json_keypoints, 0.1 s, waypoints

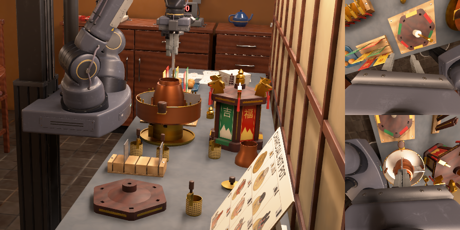R 326 121 320, 0 0 -100, 100 -3 0, 1. L 285 410 260, 0 0 -100, -41 -91 0, 44. Base. Camera 560 -1842 651, -11 95 -28, 99 13 4
{"right": {"points": [326.3, 121.6, 440.3, 315.5, 121.6, 320.3, 336.9, 121.0, 320.3]}, "left": {"points": [284.5, 410.0, 380.4, 271.7, 381.0, 260.3, 298.0, 439.2, 260.5]}, "base": [0.0, 0.0, 0.000]}

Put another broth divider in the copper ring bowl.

{"right": {"points": [324.7, 122.7, 412.4, 314.2, 123.2, 292.4, 334.6, 123.0, 292.3]}, "left": {"points": [284.1, 410.1, 381.3, 270.7, 380.6, 261.4, 297.7, 438.6, 261.2]}, "base": [0.0, 0.8, 0.000]}
